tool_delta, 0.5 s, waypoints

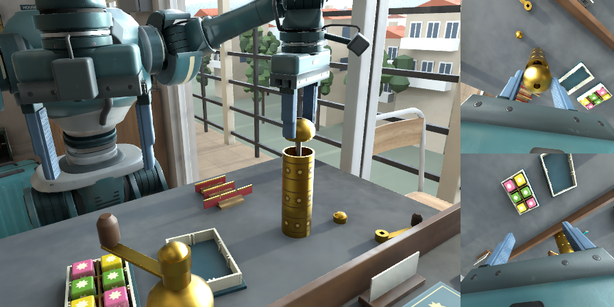R -148 142 358, 0 100 -1, 99 0 16, 92. L 109 175 572, 0 100 1, -64 0 -77, 54. Base. Camera 382, -1 36 93, 100 4 0

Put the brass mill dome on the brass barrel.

R500500500 L500500527500500500487 B500500500
